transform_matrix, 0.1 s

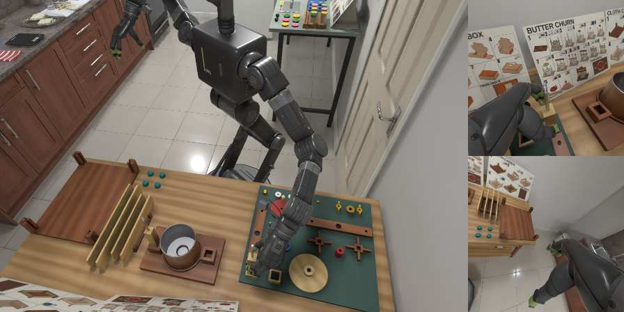R 271 -317 437, 0 0 -100, 100 0 0, 96, tips 15 -12 123, 21 106 124, 4 106 125, -13 107 122, -28 104 102. L 428 600 133, 28 -42 -86, -83 -56 0, 50, tips 15 -14 124, 24 -79 126, 7 -79 125, -10 -40 66, -21 -39 59. Base. Camera 696 861 1042, -42 -52 -74, -74 67 -4
right matrix: 0.000 1.000 0.000 0.271 1.000 0.000 0.001 -0.317 0.001 0.000 -1.000 0.437; gripper: 0.096; thumb: 0.015 -0.012 0.123; index: 0.021 0.106 0.124; middle: 0.004 0.106 0.125; ring: -0.013 0.107 0.122; little: -0.028 0.104 0.102
left matrix: 0.488 -0.826 0.283 0.428 -0.714 -0.564 -0.416 0.600 0.503 0.001 -0.864 0.133; gripper: 0.050; thumb: 0.015 -0.014 0.124; index: 0.024 -0.079 0.126; middle: 0.007 -0.079 0.125; ring: -0.010 -0.040 0.066; little: -0.021 -0.039 0.059
base: 0.000 0.000 0.000

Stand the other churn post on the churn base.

right matrix: 0.000 1.000 -0.002 0.271 1.000 0.000 0.001 -0.317 0.001 -0.002 -1.000 0.437
left matrix: 0.488 -0.826 0.282 0.428 -0.714 -0.564 -0.416 0.601 0.502 0.001 -0.865 0.133; gripper: 0.040; thumb: 0.015 -0.019 0.124; index: 0.024 -0.074 0.126; middle: 0.007 -0.074 0.125; ring: -0.010 -0.041 0.066
